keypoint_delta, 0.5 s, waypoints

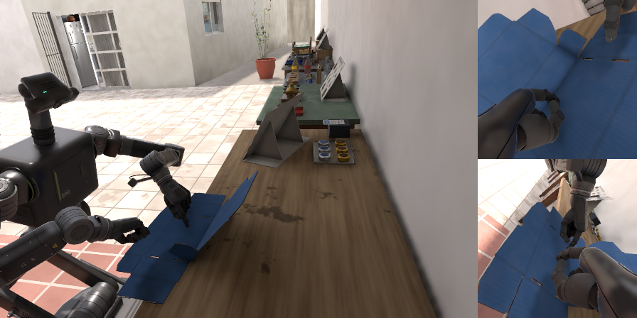R -344 589 708, 30 95 5, 36 -16 92, 0, tips 32 78 94, 29 110 121, 6 40 64, -10 37 58, -22 37 55. L -262 634 907, 12 99 -5, -71 12 69, 0, tips 33 -78 94, 28 -106 123, 5 -40 64, -10 -38 59, -22 -38 54. Base. Camera 664, -3 42 91, 100 8 0

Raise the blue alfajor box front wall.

R470515516520494494515495496t500500500i500500500m500500501r500500500l500500500 L536491518506499508493500499t500500500i500496498m500500500r500500500l500501500 B500500500
